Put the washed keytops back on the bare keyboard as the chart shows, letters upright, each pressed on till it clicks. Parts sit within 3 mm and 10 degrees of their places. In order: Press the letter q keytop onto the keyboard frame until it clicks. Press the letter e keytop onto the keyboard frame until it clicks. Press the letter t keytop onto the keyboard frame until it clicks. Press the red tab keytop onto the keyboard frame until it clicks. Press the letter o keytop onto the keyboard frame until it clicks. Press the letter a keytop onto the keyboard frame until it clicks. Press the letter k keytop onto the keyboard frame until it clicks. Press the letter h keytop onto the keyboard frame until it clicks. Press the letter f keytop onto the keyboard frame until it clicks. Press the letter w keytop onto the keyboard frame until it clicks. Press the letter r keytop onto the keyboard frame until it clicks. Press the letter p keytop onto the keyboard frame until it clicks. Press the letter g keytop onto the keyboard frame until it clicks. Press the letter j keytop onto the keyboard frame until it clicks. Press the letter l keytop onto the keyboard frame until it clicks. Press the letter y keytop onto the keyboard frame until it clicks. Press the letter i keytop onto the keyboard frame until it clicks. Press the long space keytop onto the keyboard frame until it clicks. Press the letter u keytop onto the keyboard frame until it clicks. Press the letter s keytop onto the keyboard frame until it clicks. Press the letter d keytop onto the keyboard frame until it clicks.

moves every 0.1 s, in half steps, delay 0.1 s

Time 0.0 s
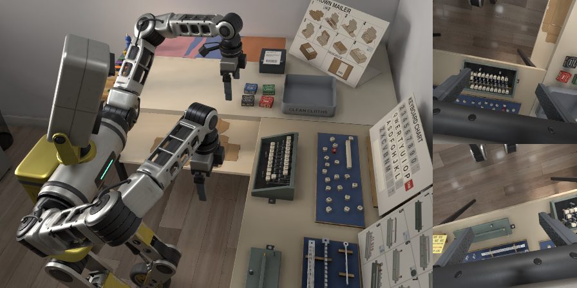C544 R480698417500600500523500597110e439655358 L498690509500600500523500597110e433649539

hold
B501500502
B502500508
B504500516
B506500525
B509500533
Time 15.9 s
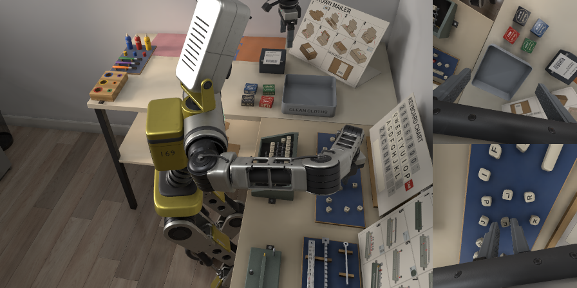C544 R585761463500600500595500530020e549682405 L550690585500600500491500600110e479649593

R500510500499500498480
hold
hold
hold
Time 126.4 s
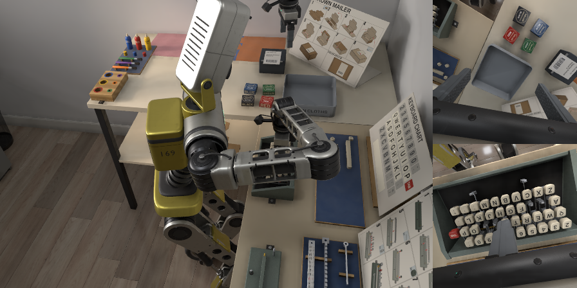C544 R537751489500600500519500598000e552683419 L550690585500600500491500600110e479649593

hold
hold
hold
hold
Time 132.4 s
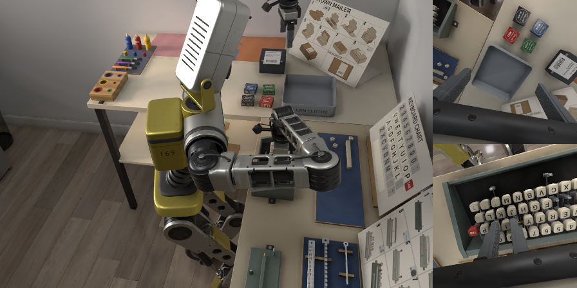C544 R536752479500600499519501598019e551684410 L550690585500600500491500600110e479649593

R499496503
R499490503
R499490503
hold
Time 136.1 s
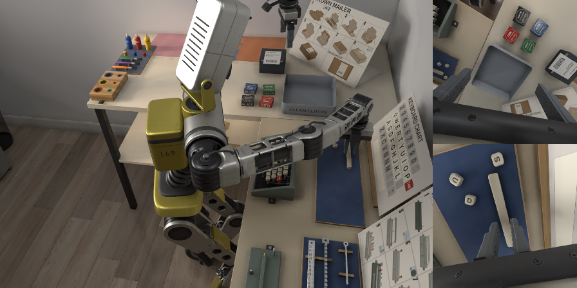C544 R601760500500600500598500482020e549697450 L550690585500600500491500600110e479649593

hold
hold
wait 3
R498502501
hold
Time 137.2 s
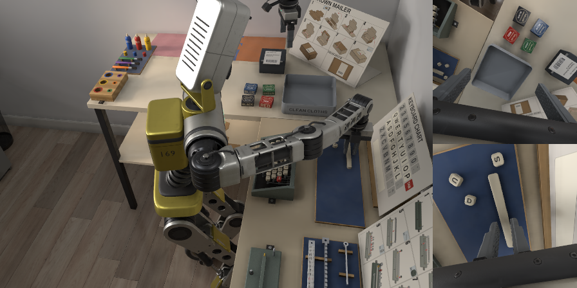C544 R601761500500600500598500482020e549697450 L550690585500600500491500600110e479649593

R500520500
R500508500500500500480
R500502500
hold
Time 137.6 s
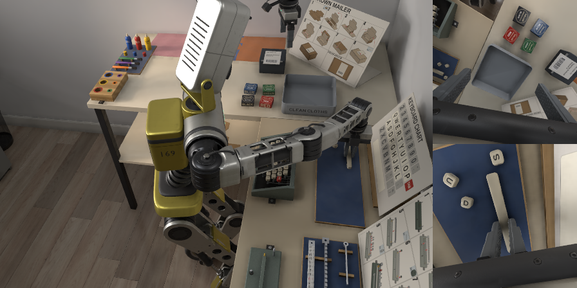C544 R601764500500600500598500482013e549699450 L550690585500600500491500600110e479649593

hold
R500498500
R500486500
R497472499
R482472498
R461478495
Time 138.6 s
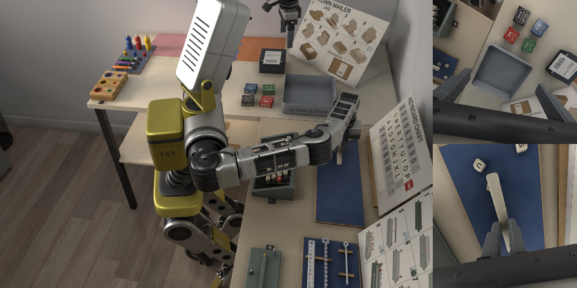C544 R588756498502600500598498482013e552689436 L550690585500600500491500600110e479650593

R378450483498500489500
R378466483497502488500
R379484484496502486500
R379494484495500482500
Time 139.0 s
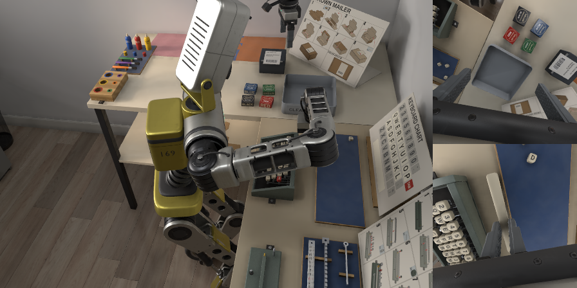C544 R564746495510599499598490481013e551677425 L550690585500600500491500600110e479649593

R380506486494500477500
R382520485495500474500
R392528485495500474500
R407526487494500477500
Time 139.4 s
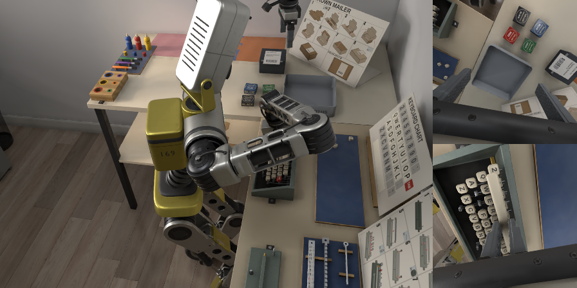C544 R538747491526596495595473482013e548669431 L550690585500600500491500600110e479649593

R433518489496500483500
R455512494498500489500
R476518497498500494500
R493532500
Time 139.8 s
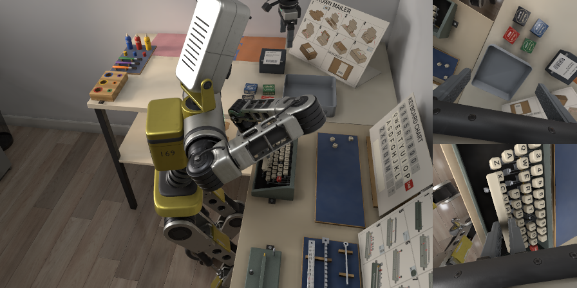C544 R523751489539592493590460483013e545667446 L550690585500600500491500600110e479649593

R500528500e498510516
R500514500
hold
hold
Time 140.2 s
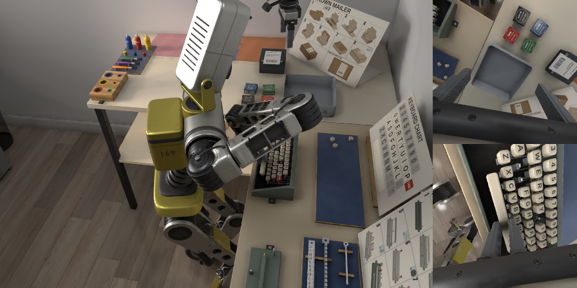C544 R522756489540591492590459483013e544669450 L550690585500600500491500600110e479649593

hold
R500504500
R500506500
R500506500
R500506500
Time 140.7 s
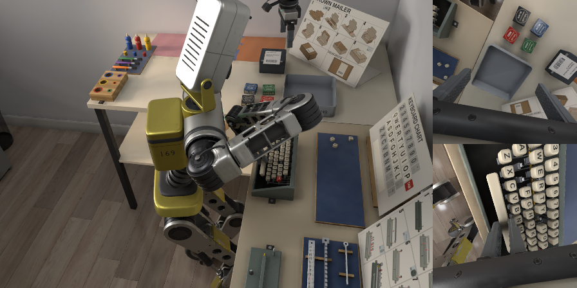C544 R522757489540591492590459483013e544669450 L550690585500600500491500600110e479649593

R502508499
hold
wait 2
R500502500
R500500500500500500510
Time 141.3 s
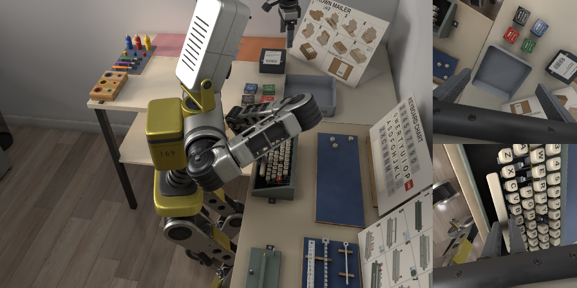C544 R522758489540591492590459483013e544670450 L550690585500600500491500600110e479649593

R500500500500500500504
hold
hold
R498498501
R494488502
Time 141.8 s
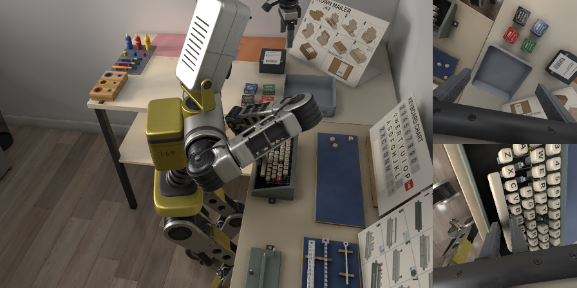C544 R522758489540591492590459483017e544670450 L550690585500600500491500600110e479649593

R492478503501500504483
R501480509506500523500
R513490516510500544500
R512504511509500554500
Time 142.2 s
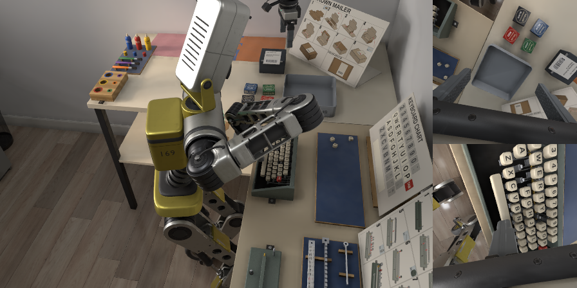C544 R521754490534594494592465483000e545669446 L550690585500600500491500600110e479649593

R507512503508500552500
R503514501508500533500
R503516501503500512500
R502524499
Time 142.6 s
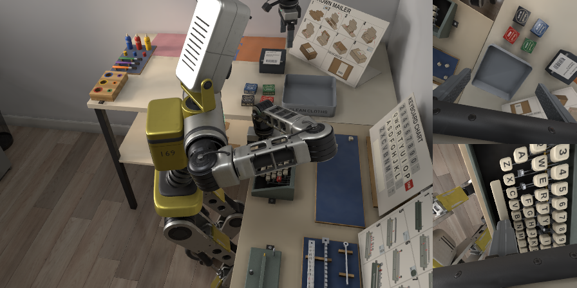C544 R523756491501600500598499481000e551679429 L550690585500600500491500600110e479649593

R503528501
R504526499
hold
hold
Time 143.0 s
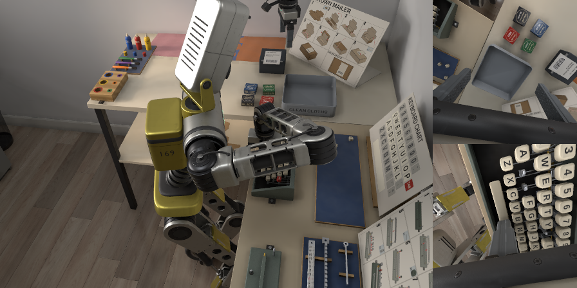C544 R523758491500600500598500481000e552680429 L549690585500600500491500600110e479649593

hold
R504498499
R505474497
R511458483
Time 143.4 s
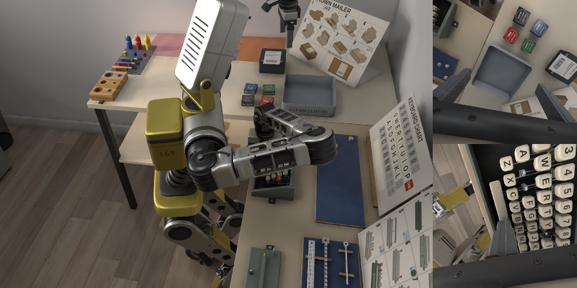C544 R523758491500600500598500481000e552680429 L549690585500600500491500600110e479649593

R521456462
R536450438
R550440419500500500540
R556436403500500500540
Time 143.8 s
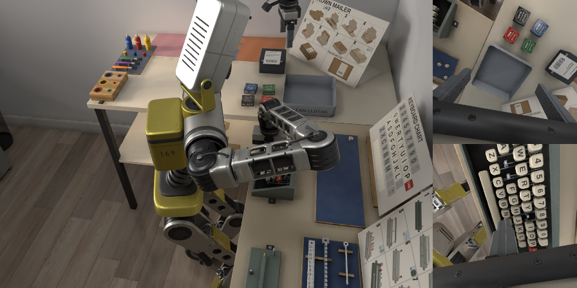C544 R528748484500600500598500481000e550675417 L550690585500600500491500600110e479649593

R561436393500500500540e449482368
R564440390498500501526
R566446389
R566454389
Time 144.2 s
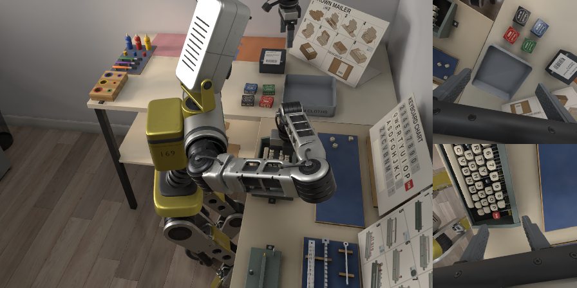C544 R540735462500600501598500481059e540672390 L550690585500600500491500600110e479649593

R565462388
R566470389
R565478392e447516446
R557486402
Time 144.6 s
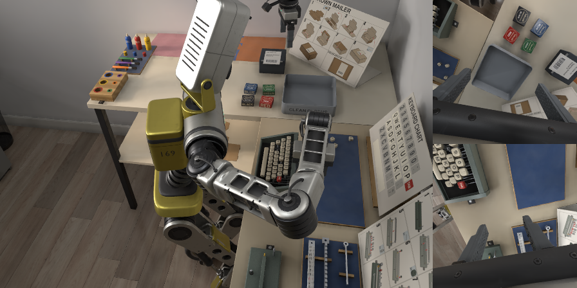C544 R554726438500600501598501481060e527677371 L550690585500600500491500600110e479649593

R548490417
R535496441
R524500465
R511500483
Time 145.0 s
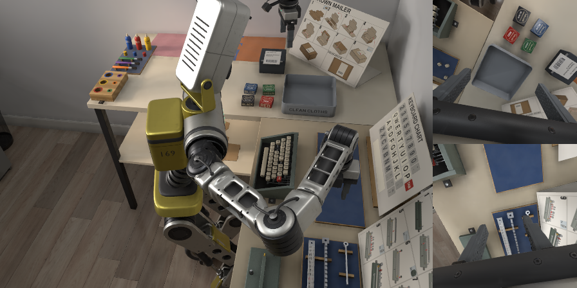C544 R564724421500600501598501481060e520680365 L550690585500600500491500600110e479649593

hold
hold
hold
L482512505500504500460
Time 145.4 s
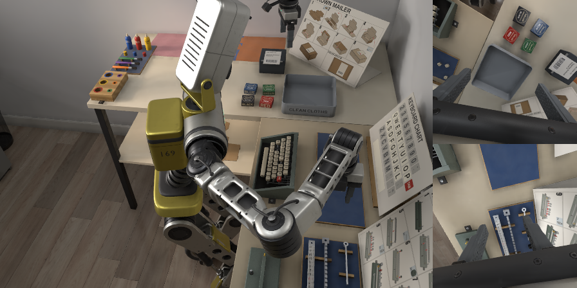C544 R565724419500600500598500481060e520680364 L550690585500600500491500600110e479649593

L462526511500510500460
L437544518500518500460
L424556519500522500460
L432558514500520500460
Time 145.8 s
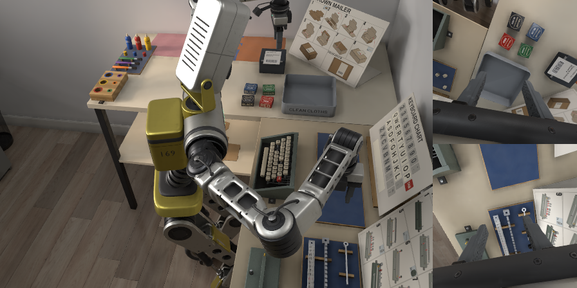C544 R565724419500600500598500481060e520680364 L540697588500600500500500600046e472656598

L447554507500518500489
R502502499 L453550502499516503500
L456550503499514503500
L472544497501512502500e502598521
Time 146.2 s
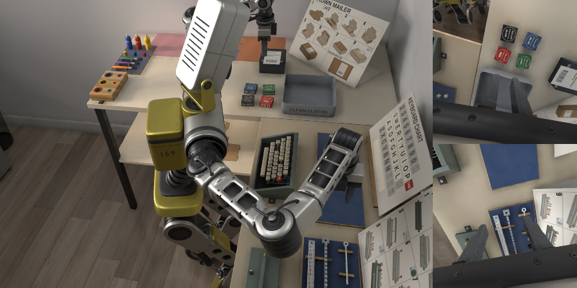C544 R565724419500600500598500481060e520680364 L528708589500600500513500599020e463676607

L488538489501510502500e492534506
L491534487501508502500e471480496
L489534488501508502500e470474494
L491534487500510500500
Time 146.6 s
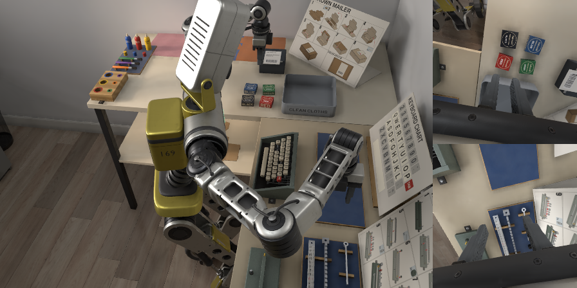C544 R566724419500600500598500481060e520680364 L526715587500600500520500598020e462686609

L493534486498508501500
L494534484498508501500
L513550465500516500500
L537568440500524500500
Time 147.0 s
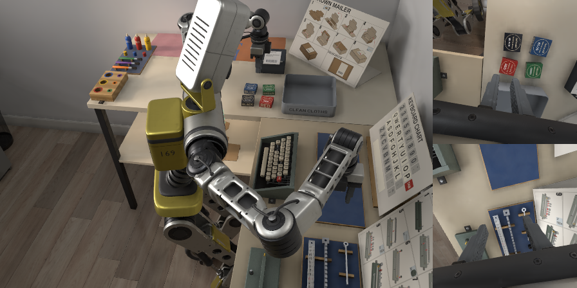C544 R565724419500600500598500481060e520680364 L524724584500600500527500596020e458682608

L554556430499524498500e615634510
L561526433499522498500e626622491
L562502437500520500500e622576477
L570502432500522500500e618538467
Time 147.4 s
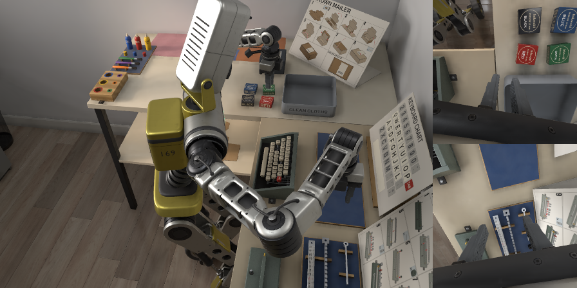C544 R565724419500600500598500481060e520680364 L535733570500600500544500590020e478704609

L585510422500526500500e618516460
L595526415500530500500e612504455
L595544415500530500500e596490453
L594558421499530498500e582478453
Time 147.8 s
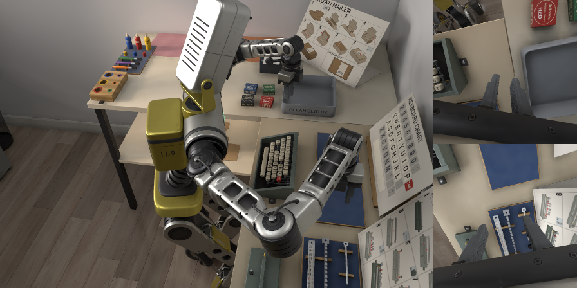C544 R566724419500600500598500481060e520680364 L554737553499600500560501580020e503709601

L596560424499530498500e579490442
L596560424499532498500e577508432
L596562424499532498500
L589560431498528497500
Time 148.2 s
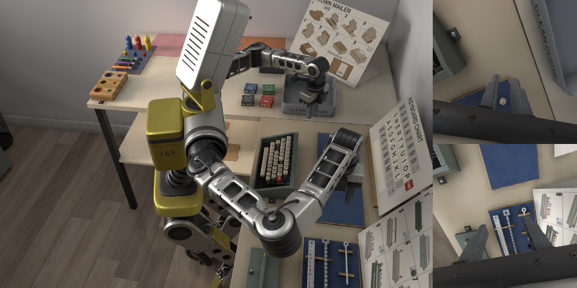C544 R566724419500600500598500481060e520680364 L574749536499600501577501564020e521708588

L578554441498524497500
L559544456499520498500
L539530469499514498500
L522516483
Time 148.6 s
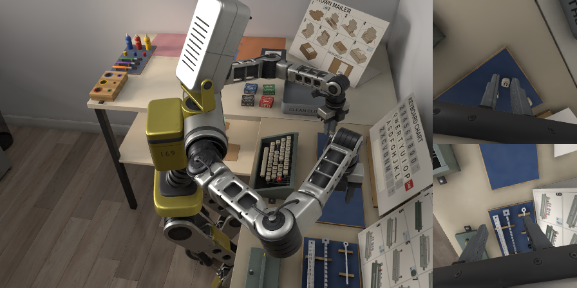C544 R566724419500600500598500481060e520680364 L589759525499600501587500550020e533711571

L508508494
hold
hold
hold
